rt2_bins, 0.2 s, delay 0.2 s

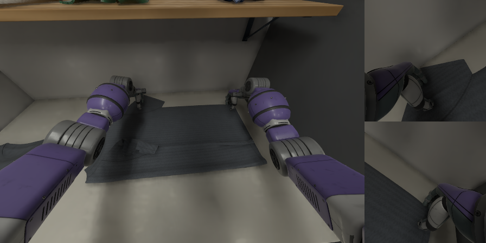R 676 -333 816, 0 0 -100, 100 0 0, 38, tips 15 21 124, 21 73 125, 4 75 125, -12 72 122. L 741 180 816, 0 0 -100, -100 0 0, 48, tips 15 -16 125, 21 -78 125, 4 -80 125, -13 -77 122. Base. Head -6 49. Camera 171 -8 1286, 66 -6 -75, -10 -100 0

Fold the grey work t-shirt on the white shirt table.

0 126 128 128 128 128 128 250 128 127 130 128 127 128 128 126 128 128 125 128 125 128 128 128 128 128 243 127 131 129 129 129 128 128 130 129 128 132 128 128 128 128 128 128
